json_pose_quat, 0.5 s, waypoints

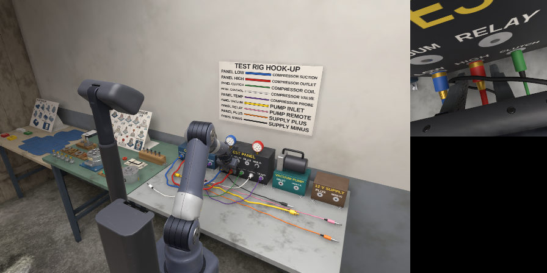R 654 91 868, 51 1 -86, 1 -100 0, 35. Base. Camera -466 -441 1643, 77 49 -41, 52 -85 -3
{"arm": {"position": [0.654, 0.091, 0.868], "rotation": [0.003, -0.965, -0.004, -0.264], "gripper": 0.035}, "base": [0.000, 0.000, 0.000]}

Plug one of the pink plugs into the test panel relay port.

{"arm": {"position": [0.626, 0.103, 0.899], "rotation": [0.030, -0.959, -0.107, -0.262], "gripper": 0.025}}
